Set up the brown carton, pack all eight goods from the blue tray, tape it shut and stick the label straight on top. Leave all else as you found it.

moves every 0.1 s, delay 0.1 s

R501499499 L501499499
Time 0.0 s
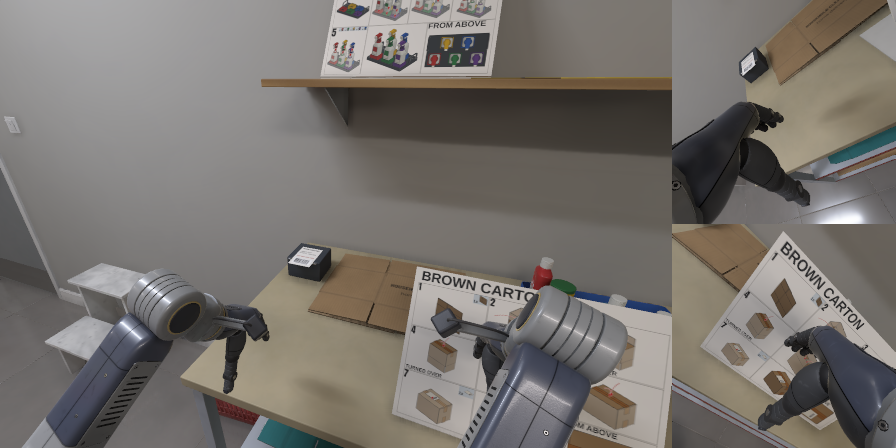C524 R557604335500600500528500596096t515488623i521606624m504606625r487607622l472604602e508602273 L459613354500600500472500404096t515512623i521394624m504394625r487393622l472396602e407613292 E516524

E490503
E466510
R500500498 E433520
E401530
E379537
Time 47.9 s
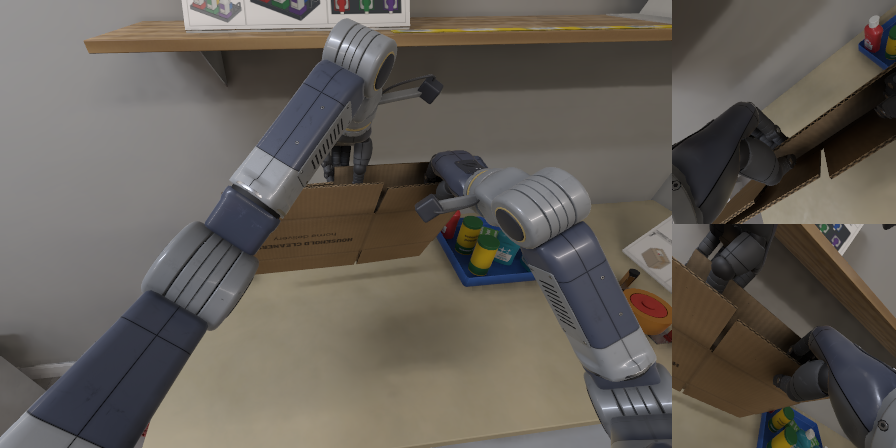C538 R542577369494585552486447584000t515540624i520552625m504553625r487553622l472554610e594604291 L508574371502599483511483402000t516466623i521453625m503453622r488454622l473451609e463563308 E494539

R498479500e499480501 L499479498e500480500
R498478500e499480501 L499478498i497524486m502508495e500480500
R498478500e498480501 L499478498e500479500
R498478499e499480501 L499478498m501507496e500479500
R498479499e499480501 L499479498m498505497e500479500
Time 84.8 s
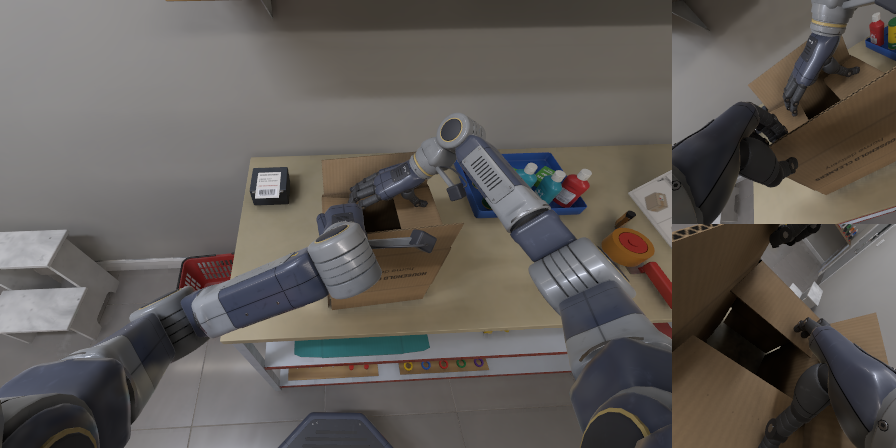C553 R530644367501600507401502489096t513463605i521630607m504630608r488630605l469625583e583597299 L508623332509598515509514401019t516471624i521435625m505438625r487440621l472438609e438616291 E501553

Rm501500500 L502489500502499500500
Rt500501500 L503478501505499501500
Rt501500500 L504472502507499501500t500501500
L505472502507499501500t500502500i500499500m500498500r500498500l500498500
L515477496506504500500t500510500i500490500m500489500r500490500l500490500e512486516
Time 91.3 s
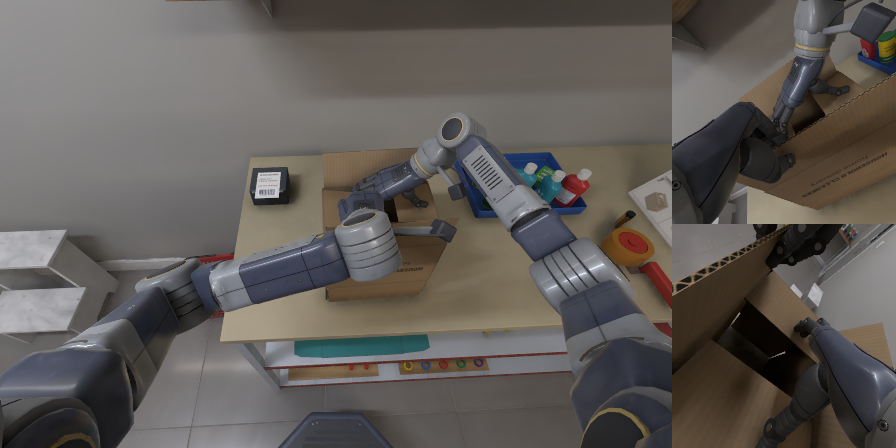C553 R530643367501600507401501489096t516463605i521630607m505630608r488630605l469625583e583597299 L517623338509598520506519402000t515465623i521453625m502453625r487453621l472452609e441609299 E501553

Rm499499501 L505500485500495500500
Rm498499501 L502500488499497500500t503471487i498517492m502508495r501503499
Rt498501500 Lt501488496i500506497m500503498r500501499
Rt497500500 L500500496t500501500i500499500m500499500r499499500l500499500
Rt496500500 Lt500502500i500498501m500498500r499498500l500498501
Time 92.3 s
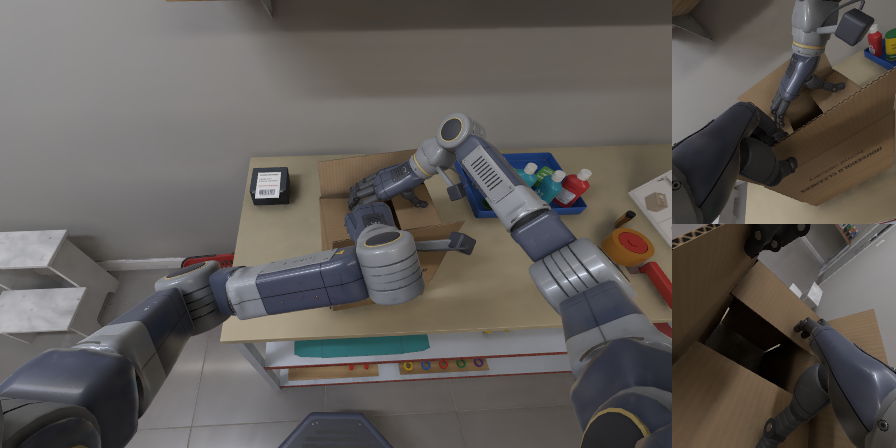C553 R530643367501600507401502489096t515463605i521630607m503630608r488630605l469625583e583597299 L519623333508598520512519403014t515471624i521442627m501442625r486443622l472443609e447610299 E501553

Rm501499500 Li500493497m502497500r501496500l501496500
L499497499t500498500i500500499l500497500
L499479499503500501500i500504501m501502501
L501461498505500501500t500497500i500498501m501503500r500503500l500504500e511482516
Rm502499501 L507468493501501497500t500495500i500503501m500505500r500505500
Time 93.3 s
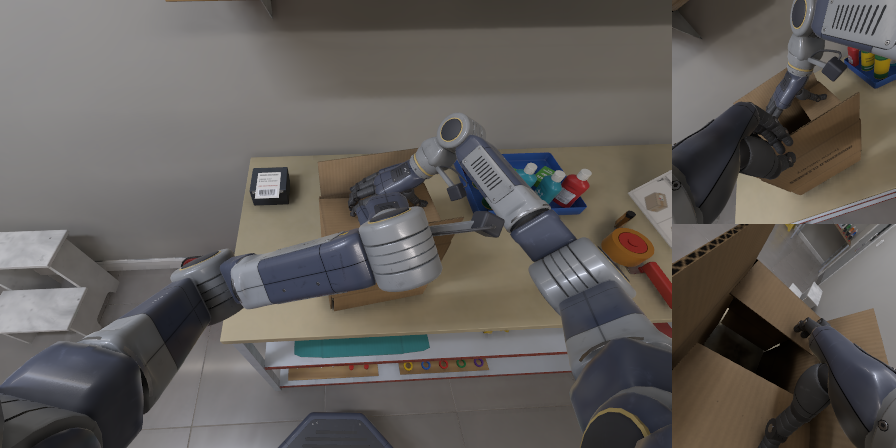C553 R530643368501600507401501489096t514463605i521630607m504630608r488630605l469625583e583597299 L526611326519598510509508401004t515462624i521441626m504445626r487446622l472445609e454606302 E501553

Rt501501500m501500500 L514510501490500499500t500496500i500506500m500504500r500503500
L513509502491500499500i500506500
L508505501494500499500t500492497i500505498m500503499
L502502500t502479492i499511495m501506497
Lt503475489i499513494m501506496
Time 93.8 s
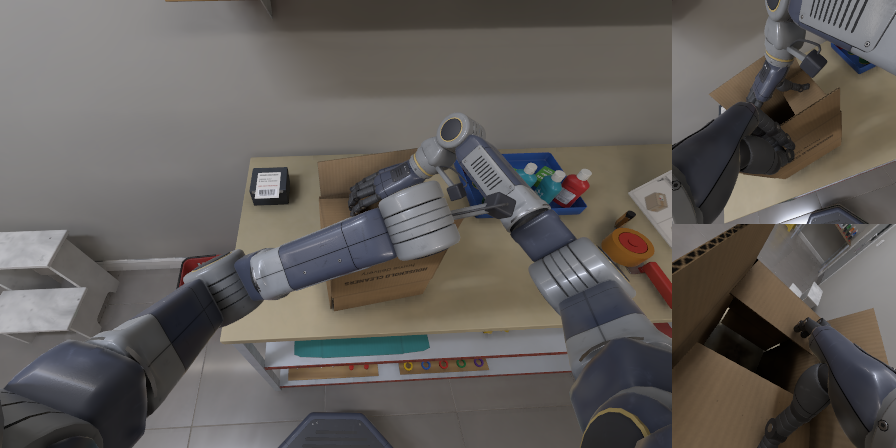C553 R530644367501600507401502489096t514463605i521630607m504630608r488630605l469625583e582597299 L532615326521598495509493401000t515457624i521448626m504450625r487449622l472447609e458606301 E501553

Rt501500500m501500501 L499500499t502483493i499510496m500504498
Lt501494497i499505498m500502499
Lt500501500i498502499m499500500
Rt501501500 Li499502499
L499500499t500499499
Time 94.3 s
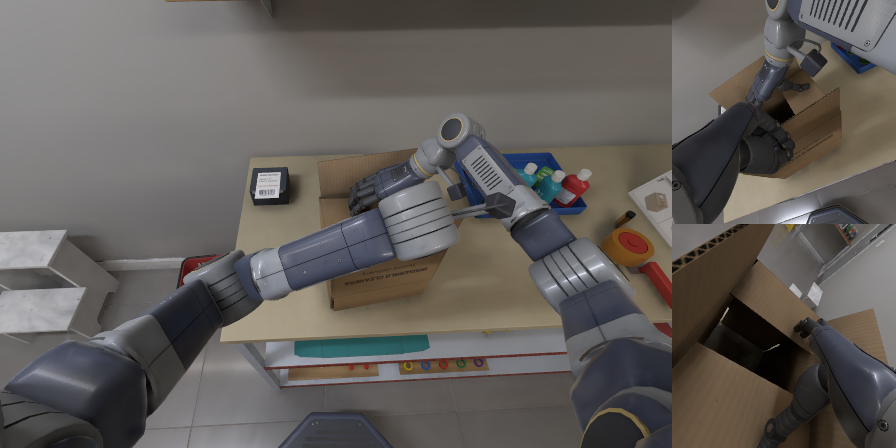C553 R530643368501600507401501489096t515463605i521630607m504630609r488630605l469625583e583597299 L532615326521598495509493401000t515455623i522447626m504450625r487449622l472447609e458606301 E501553

Lm501501500
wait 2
Rt501500500 L500502512498498500500
Rm500500499 L500506525496497499500
L499509527496498499500e495496505
L497512522496499499500e493498504
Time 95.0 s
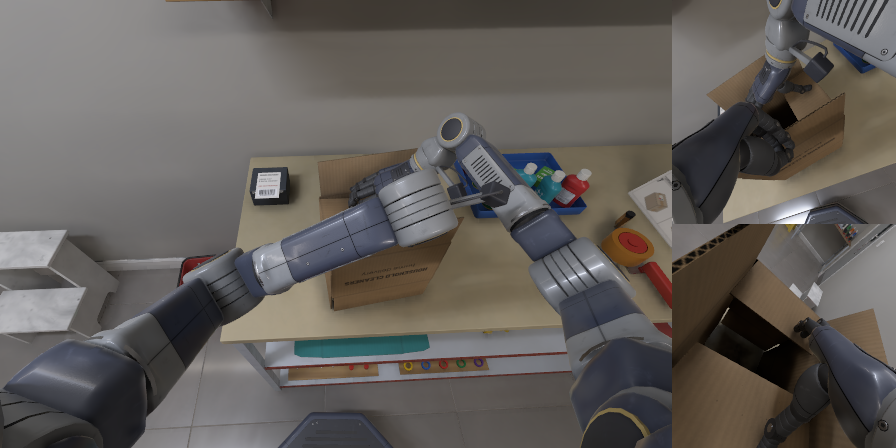C553 R530643368501600507401501489096t515463605i521630607m504630608r488630605l469625583e583597300 L533617331522597492511490401000t515457623i522447626m504451625r487449622l472447609e458606302 E501553

L496516518
L496518515
Rt502500501m501500501 L496518514
L497516512499500500500i499503499
Rt503500500 L498511507
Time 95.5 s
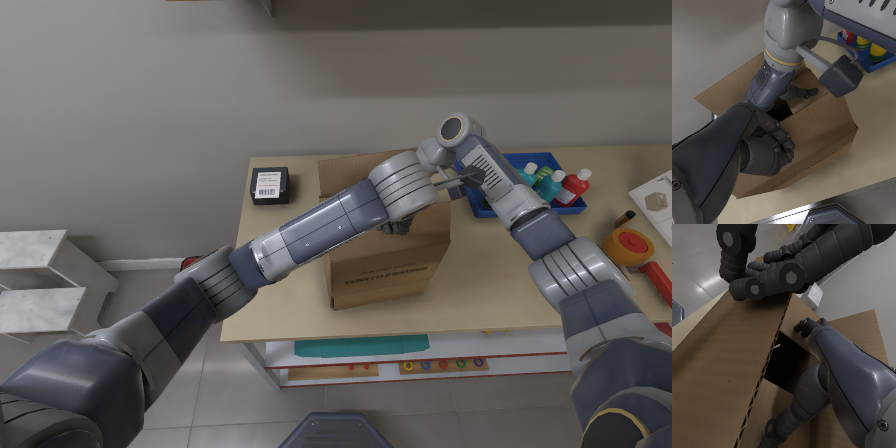C553 R530643368501600507401502489096t514463605i521630607m504631607r488630605l469625583e582597300 L531623341522597490512487402000t515457623i522447626m505452625r487450622l472447609e455606302 E501553

hold
Rt503501500
hold
L499502499500500500500
Rm500499501 L500504502504500500500
L500506505508501500500
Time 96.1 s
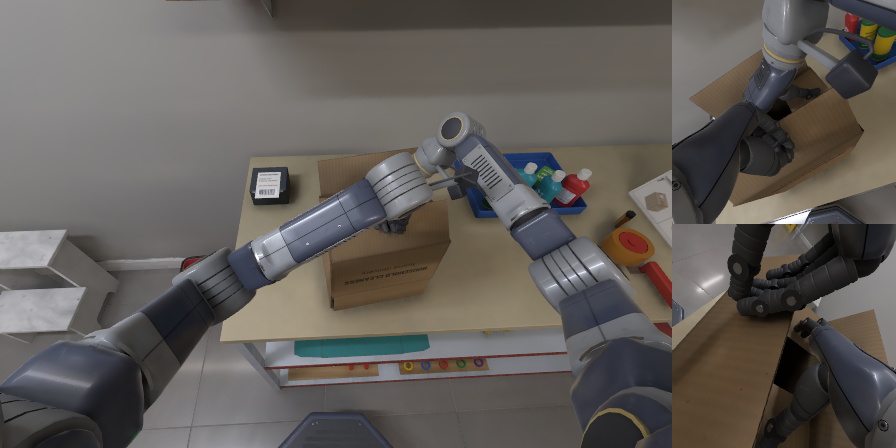C553 R530643368500600507401501488096t515463605i521630607m504631608r488630605l469625583e583597300 L531625343522597489512487402000t515457623i521447625m504452625r487450621l472447609e455606302 E501553

L500506507510501500500
R500501499 L500508507511501500500
R499496502 L499511508514500500500
R498489506 L498514507515500501500
R496481507501498502500m501499501 L498513504512501501500m499498500
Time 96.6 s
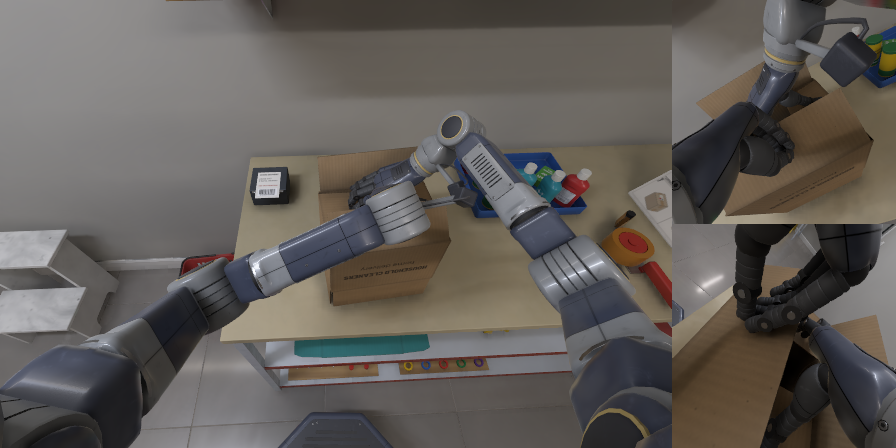C553 R530642368500600507401501488096t514463605i521630607m504631608r488630605l469625583e582596301 L531629347521597509511507401000t515458623i521447625m504453624r488451621l472447609e452610299 E501553

R494475506504496502500t500499500 L499512501507501501500t500497499
R493473506505495501500t499499500m500500499 L500509499503501500500t500500499i501500500m500496501r500496501l500499500
R493472506505495501500 L500507497t500504500i500497500m500493501r500494501l500496500
R495468506506497501500e502485507 L500506496t500510500i500492500m500491501r499490502l500493500
R497465506507499501500 L501505495499501500500t499508501i500494500m500490502r499491502l500494500
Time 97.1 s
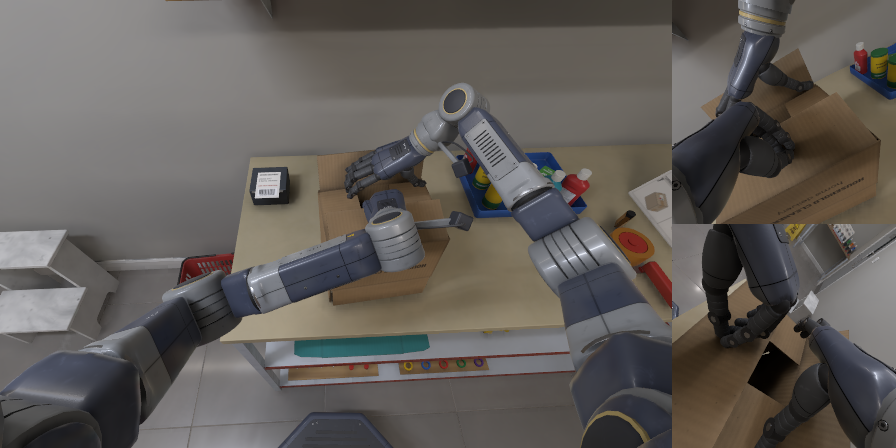C553 R527630372498599513402500482096t516463606i521630607m504630608r488630605l469625583e581591304 L531632349520596521510519402000t515458623i522447625m504451623r488451619l472445609e449613296 E501553

R498463507508500502500 L501505495t500508501i500490501m500487503r499485503l500493500
R498465509508500502500 L501505496t500505501i500492501m500486503r500489502l500494500
R497477516509500502500 L501505496500500499500t500506500i500492500m500484502r500484502l500493500
R494490525510500502500 L501505496t500504500i500497500m500487502r500486502
R493496529511500502500 L500505496t500504500i500498499m500487501r500485501l500495500e498500501
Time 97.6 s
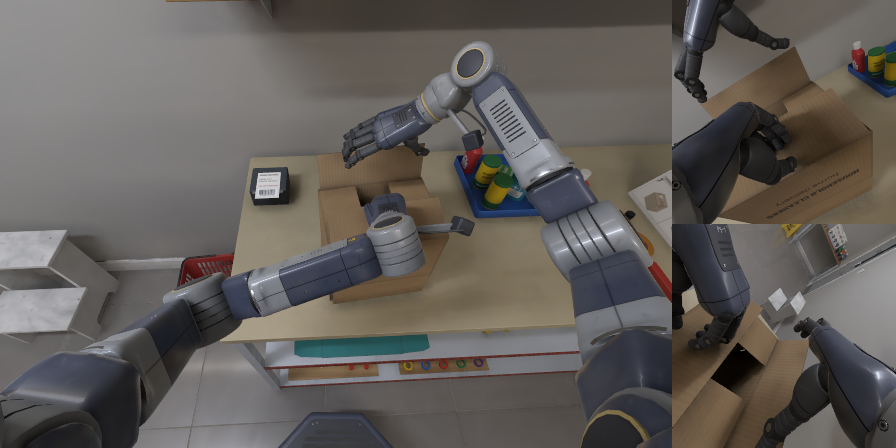C553 R526612379494596528402500481096t516463606i521630607m504630608r488630605l469625583e582585307 L531632347520596521509519402020t515470624i521434626m504436624r488437620l472434609e449613295 E501553

R493496530511500502500 L500504497t500505501i500497500m500489501r500487501l500495500e498500501
R493500531507500501500 L500504496t500505500i500496500m500491501r500488501l500495500
R493505531 L500504495t501505500i500495500m500493501r500490501l500495500
R493506528 L500505495t501504500i500496500l500496500
R494506525 L500505496m499499500
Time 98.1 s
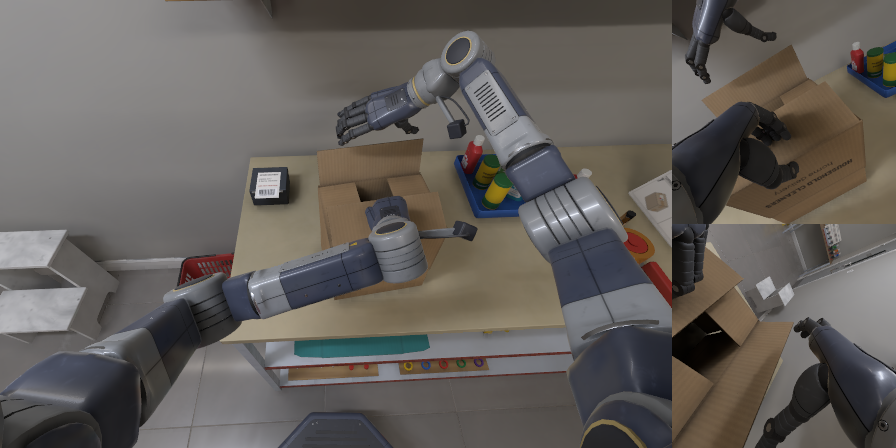C553 R522611394492591541402500481096t516463606i521630607m504630608r488630605l469625583e573579312 L532632346520596521509520402036t514476624i521430625m504421625r488422621l472427609e449613295 E501553

R495509518 L501504496t500504500i500496500m499499500r500495500l500496500
R497515507 L501504495m499500500r500496500
R500520499 L501505495500502499500t500506500i500495500m500498500r499495500l500495500
R502521496 L500507494501506498500t500504500m500499500r499497501
R501517496 L498509494503510496500t500506500i500495500m500497500r499495501l500495500
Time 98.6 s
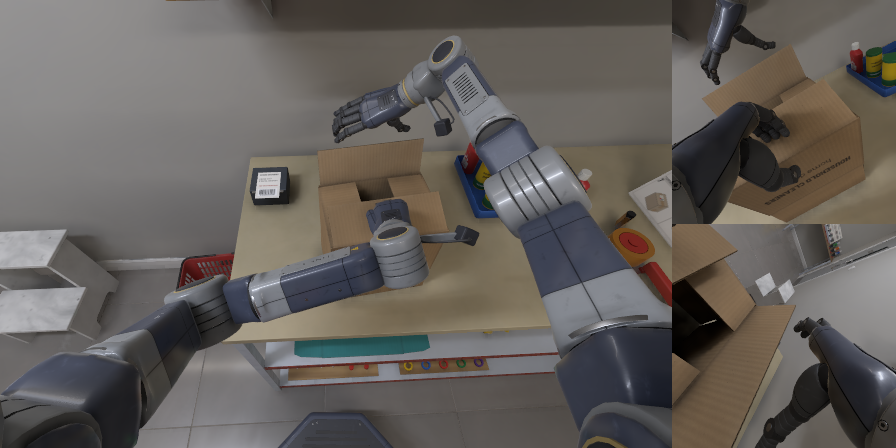C553 R520619404492591541402500481096t516463606i521630607m504630608r488630605l469625583e562573316 L532633344521595522509521403048t515483624i521423625m504417625r488416621l472421609e450614294 E501553

L496511495505513495500t500504500m500500501r500497501
R499502498 L494512496506515494500t500505500i500495500m500499500r500496501l501497500
L494512497506516494500l500497500e468512476
L495512498506517494500t500503500r500497501l500497500e470508477
Ri501499500 L496512499506517494500r500499501e472506478
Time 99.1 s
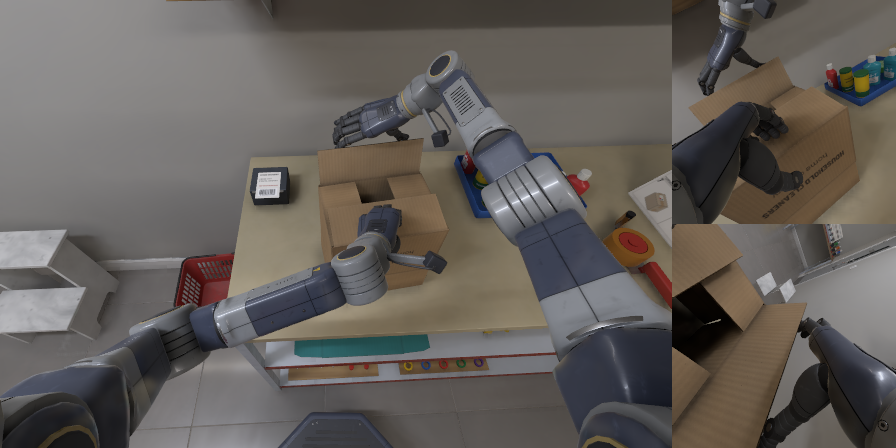C553 R521623404492591541402500481096t516463606i520630607m504630608r488630605l469625583e562576316 L530636343533590527488532406059t515490624i521416625m504416625r488411621l473414609e436620285 E501553

R502501494 L497510500505513495500r500501501
R504503483e526519490 L499507499r500502501
R507504474 Lm500499501r499503501
R508506468i503500501 L502505499498501500500r499504501
R508507465 Lr499504501
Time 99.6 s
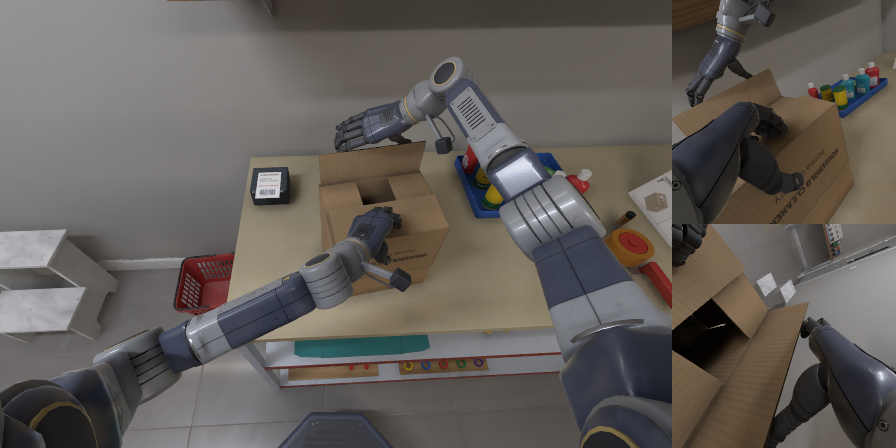C553 R522624398492591541402500481096t516463606i518630606m504630608r488630605l469625583e572583312 L529638343543585529474542413061t515491624i521416625m504416625r488411621l472412609e428622277 E501553

R507509463495499498500i505498502 Lr499504501
R507511463488499497500i505498502
R506512471486499497500
R504513481487499497500i506499501
R502515486488499497500t501501500 Lr498501500
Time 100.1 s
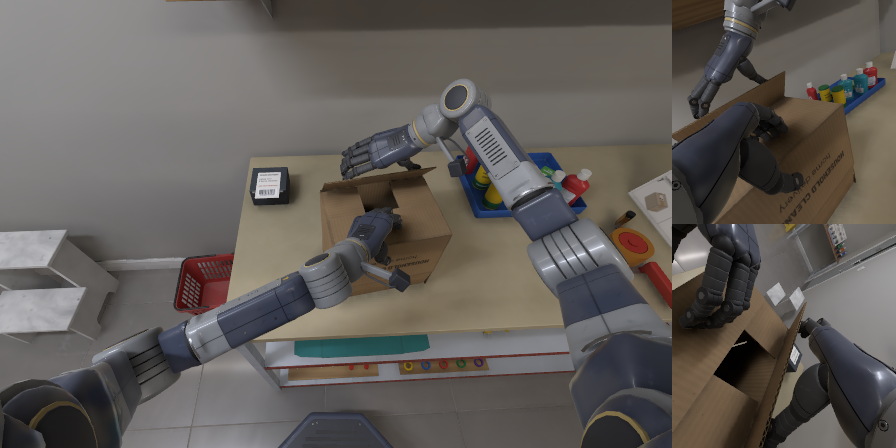C553 R525628380494595529402499482096t514463606i519630607m504630608r488630605l469625583e581592304 L529639343544586528474542413061t515491624i521416625m504414626r488415622l472412609e427622277 E501553

R501516487488499497500i507499502
R501522487486499496500t501501501
R501528489484498496500i507498502
R500522492489498497500
R500510496496499498500
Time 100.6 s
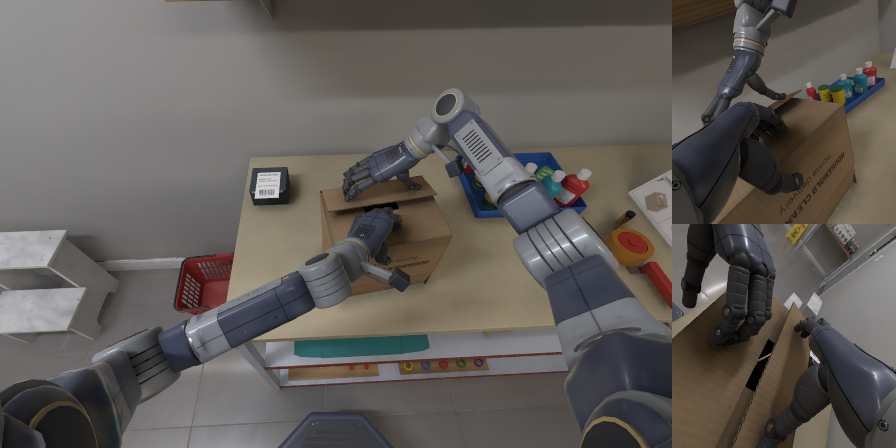C553 R526636374498600507402499482096t515463606i521631607m504630608r488630605l469625583e575590307 L529639343544586528473542413061t515491624i521416625m504414626r488415622l472412609e427622277 E501553

Rm500500501
hold
R500501498t502501501
R499492499i500499500m501499501
R499480501m502499501e502488505 L499502499r498502500
R499472503i499499500 L496494495
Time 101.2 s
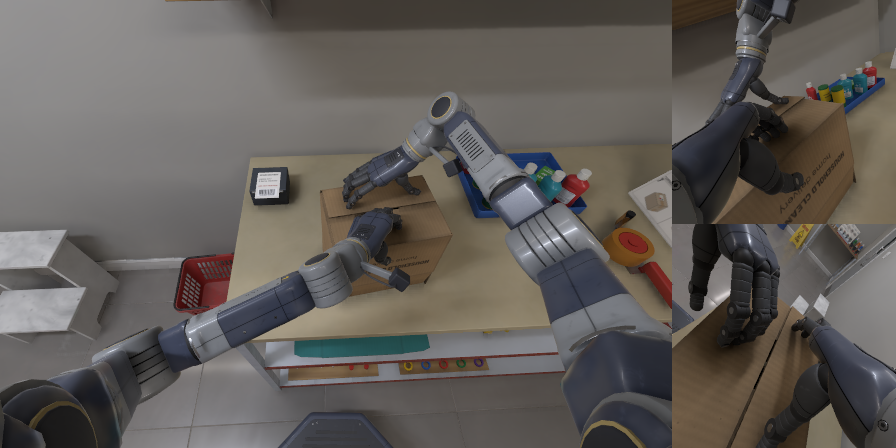C553 R527639372499600500402499481096t515464606i525629608m503631608r488630605l469625583e573589308 L529639343544586528473542413061t515491624i521416625m504414626r488414622l472412609e427622277 E501553

R499470502i498499501m500500499 L492484490500500499500
R498470501t499500500m499500500 L491479487501500499500
R498471501i498500501 L490477486502500499500r500503500
R498472501i498500499 L488476485502500499500e491499497
R499472501i499501499 L486476485502500499500r501500500e490498496
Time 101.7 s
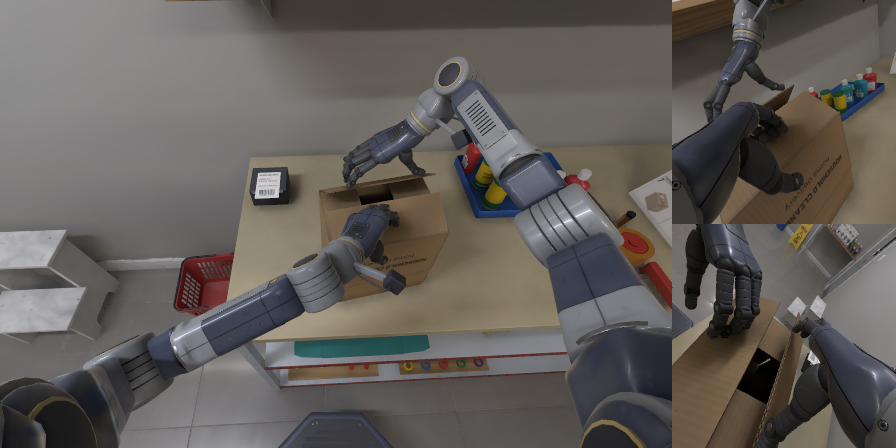C553 R526625374500600500402500481096t516464607i523629608m504630608r488630605l469625583e574582310 L526632339544585529474543414061t515491624i521416625m504414626r486415622l472412609e424623274 E501553

R500472497 L485476486503500499500r501499500e490498494
R501474491 L485476486503500499500e490498494
R502483491 L485476488502500500500r501499500e490496499
L485477491e489493504
L484477493e489492506
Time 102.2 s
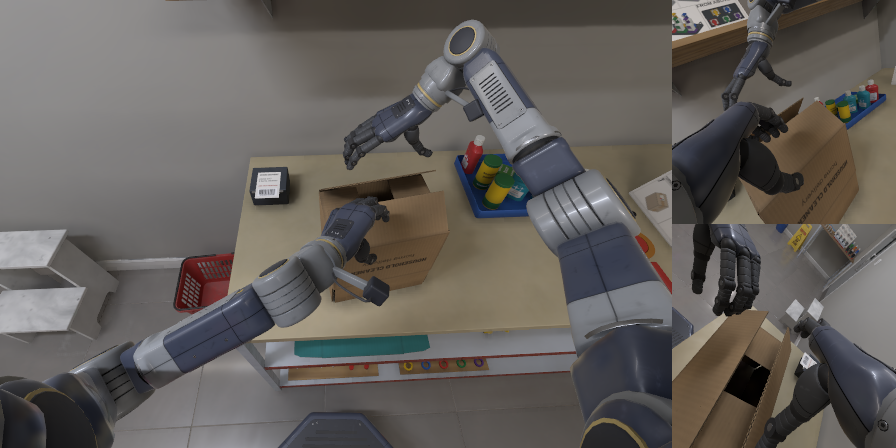C553 R527610372500600500402500480096t515464607i521630607m504630608r488630605l469625583e577577311 L517617332546582533475548416061t515492624i521416625m504414626r487415622l472412609e419622271 E501553

L484478494e490493506
L490485495e493495504
L496494497e497497502
R500499498 Le499499501
hold
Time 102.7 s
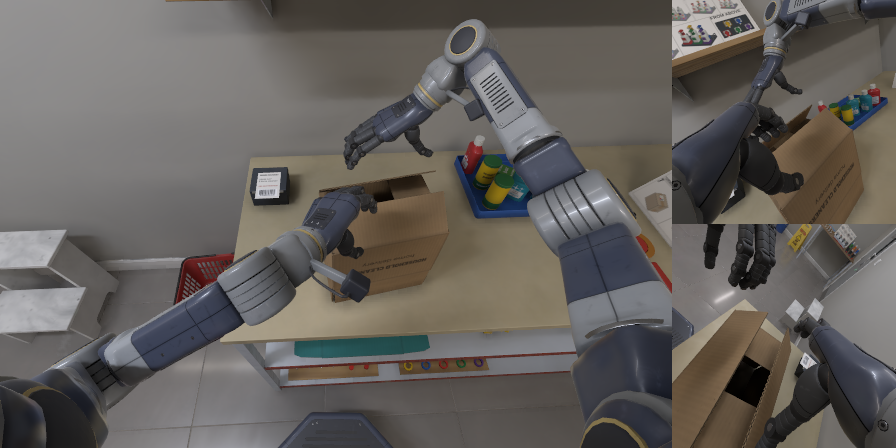C553 R527610372500600500402500480096t515464607i521630607m504630608r488630605l469625583e577577311 L511609329546582533475548416061t515492624i521416625m504414626r488415622l472412609e415619273 E501553

hold
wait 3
L500500498
hold
hold
hold
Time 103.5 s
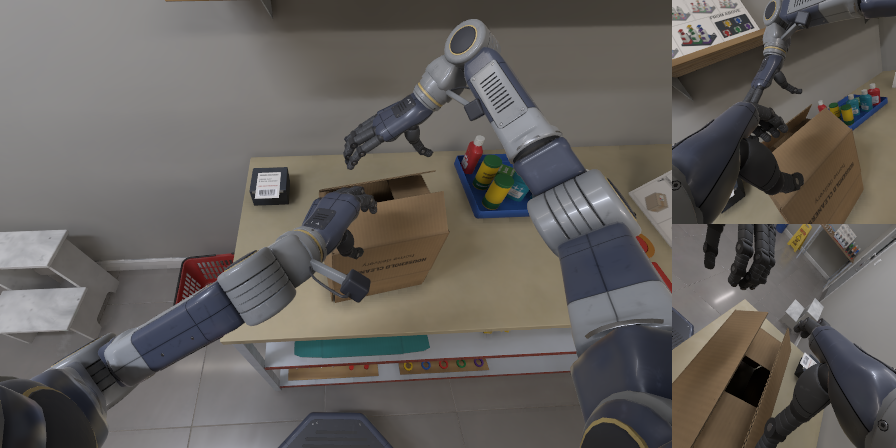C553 R527610372500600500402500481096t515464607i521630607m504630608r488630605l469625583e577577311 L511609329546583533475548416061t515492624i521416625m504414626r488415622l472412609e415619273 E501553

R500500498 B500496502
B500488507
B501477514
B503467520
B504459524
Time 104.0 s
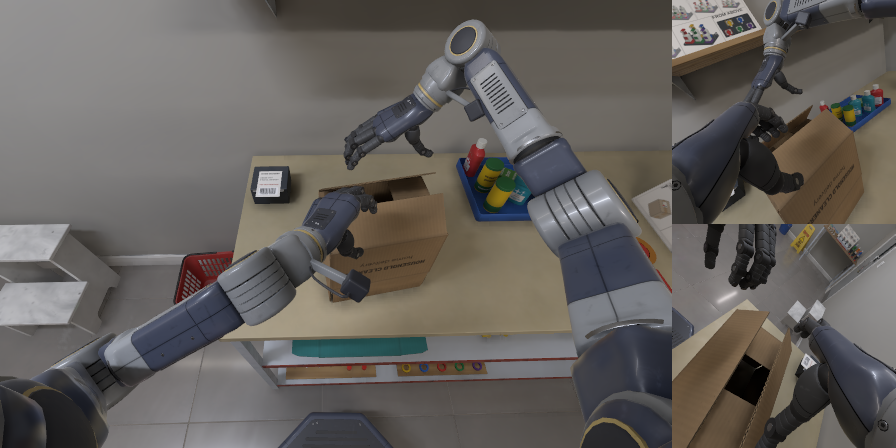C553 R528610372500600500402500481096t515464607i521630607m504630608r488630605l469625583e579577311 L512608329546582533475548416061t515492624i521416625m504414626r488415622l472412609e417619273 E501553

B504452528
B504446532
B505442535
B506440536
B506439536
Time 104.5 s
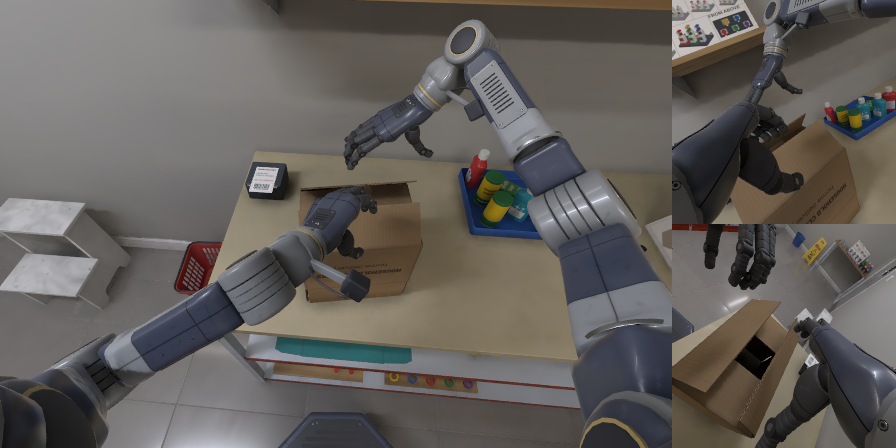C553 R527610372500600500402500481096t515464607i521630607m504630608r488630605l469625583e575577310 L511609330546582533475548416061t515492624i521416625m504414626r488415622l472412609e412619274 E501553

B505441535
B505444534
B504448531
B503455527
B503463522
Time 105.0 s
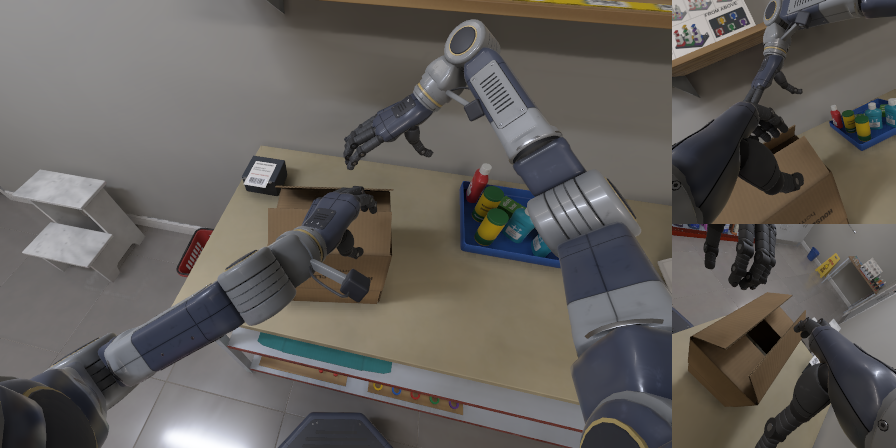C553 R527610372500600500402500480096t515464607i521630607m504630608r488630605l469625583e574577310 L511609330545583533475548416061t515492624i521416625m504414626r488415622l472412609e412619274 E501553

B502472517
B501481511
B501491505
hold
hold
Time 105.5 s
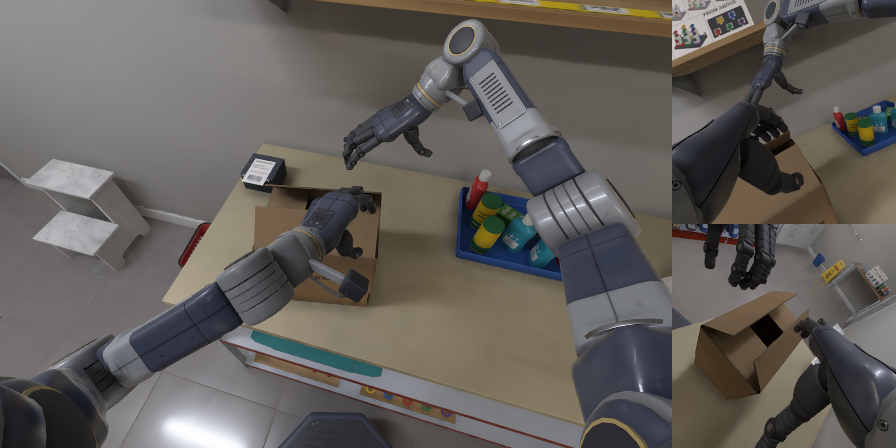C553 R526610372500600500402500481096t515464607i521630607m504630608r488630605l469625583e575577311 L510609329545583533475548416061t515492624i521416625m504414626r488415622l472412609e413619272 E501553

hold
hold
hold
hold
E488499
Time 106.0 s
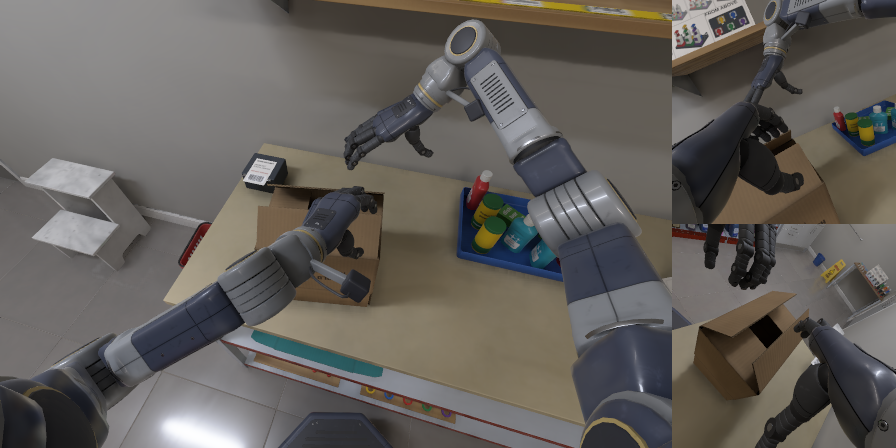C553 R527610372500600500402500481096t515464607i521630607m504630608r488630605l469625583e577577311 L511609329546583533475548416061t515492624i521416625m504414626r488415622l472412609e415619273 E501553

E464497
E432494
E401492
E375490
E358488
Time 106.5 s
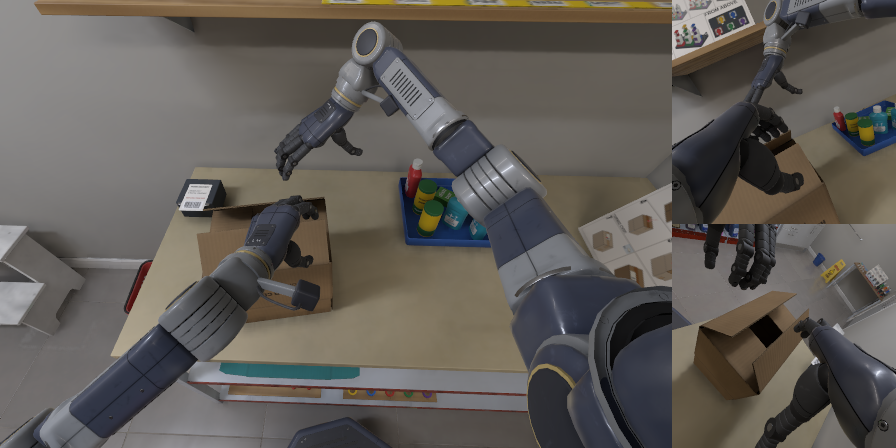C552 R483611373500600500412500452096t515464607i521630607m504630608r488630605l469625583e550578331 L481609328533583546501548412061t515492624i521416625m504414626r488415622l472412609e407620245 E483552

E351487
E357488
E374490
E401492
E435494
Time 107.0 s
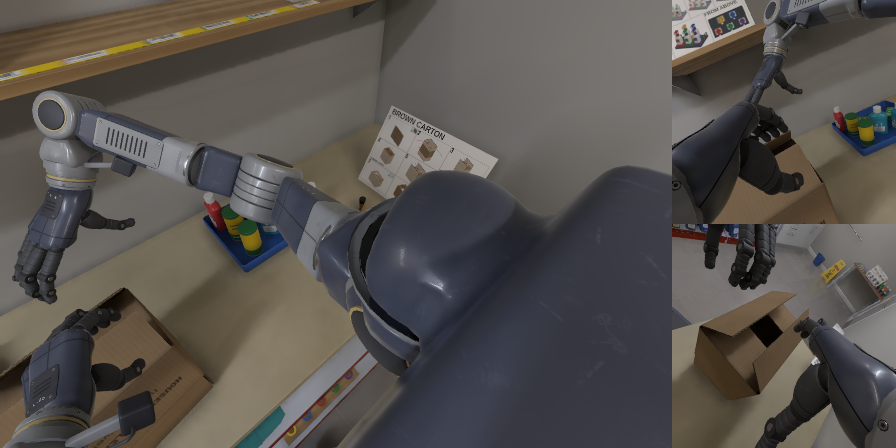C548 R391612323500600500470500405096t515464607i521630607m504630608r488630605l469625583e468579337 L420610289493583556561548437061t515492624i521416625m504414626r488415622l472412609e423621177 E439548

hold
hold
hold
hold
hold
hold
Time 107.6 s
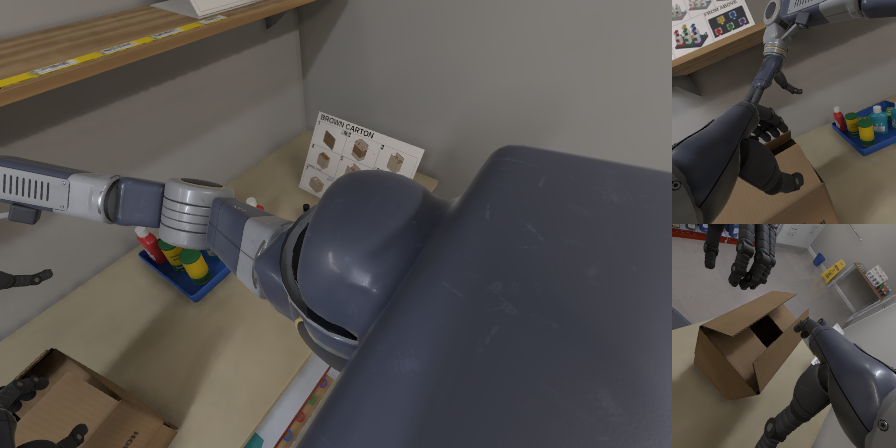C547 R377612303500600500486500401096t515464607i521630607m504630608r488630605l469625583e451579330 L412611274484583554571548448061t515492624i521416625m504414626r488415622l472412609e434621165 E430547

hold
Ri500499501
Rt500505505i500493507m500496503r500499502l500499501
Rt501512511i500486512m500489510r500493507l500497504
Rt500518513i500481514m500485512r500488510l501489512
Rt500517510i500484510m500484511r500480514l502486514
Rt502511506i500493504m500490506l502485513
Rt503506503i500494502m500491504
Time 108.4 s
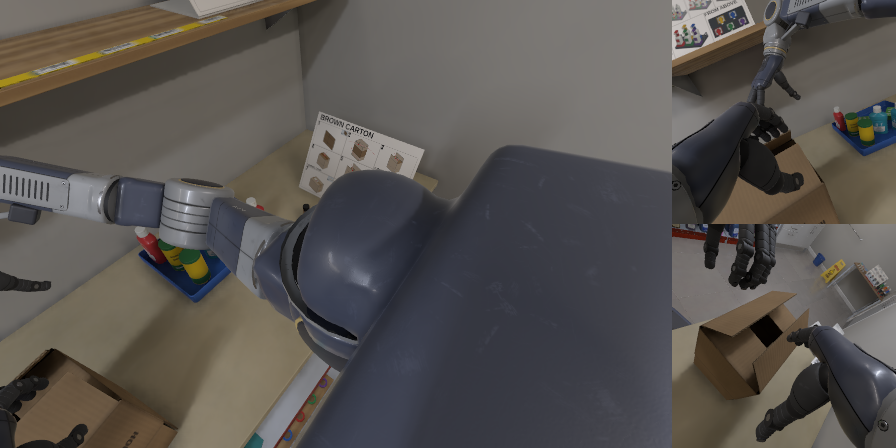C547 R377612303500600500486500401096t515481620i521611622m504615621r488618616l470615594e451579330 L412611274484583554571548448061t515492624i521416625m504414626r488415622l472412609e434621165 E430547

Rt500503501i500497501r500495502l501494504
Rt498502501i500496502m500495502l500497502
R508501507500506500500t498509502i500487502m500489501r500489500l500492504
R518505518500516500500t499516501i500484501m500487500r500488500l500491505
R525507527500522500500m500489500r500489500
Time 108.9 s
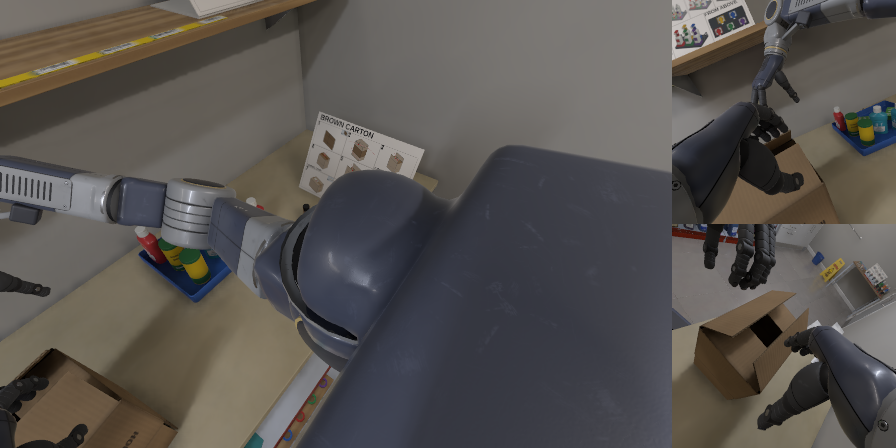C547 R378612304500600500483500402096t515489623i521601626m504603625r488604622l472603603e452581332 L412611274484583554571548448061t515492624i521416625m504414626r488415622l472412609e434621165 E430547

R527507529499524500500i500491499m500488500r500488500l501494503
R527507528499524500500t500504500i500488500m500488500r500488500l501491503
R526508527499524499500t500500498i500489500m500488500r500488500l500489502e539519514
R526509527500523499500t500502498i500495500m500495500r500495500l500492501
R527509527500523499500t500509500i500497500m500495500r500495500l500495500
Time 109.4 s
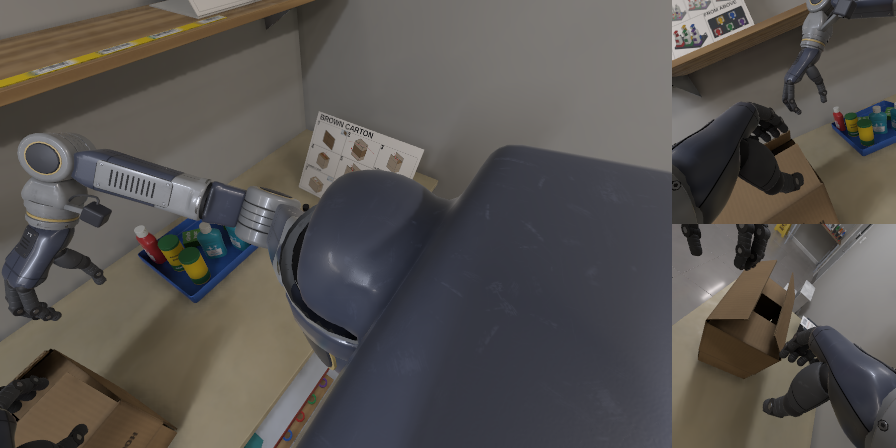C547 R391617319500600499442499419061t515505625i521580625m504582625r488583622l473588609e474594342 L412610274484583554571548448061t515492624i521416625m504414626r488415622l472412609e433621164 E430547

R527509527500524499500t500511500l500495500
R527510528500524499500t500509500i500494500m500496500r500497500
R527511528500523499500t500501500i500500501m500499500
R527511527500523499500t500507499i500497500m500498500
R527512526501523498500t500501500i500502500m500501500e530514493
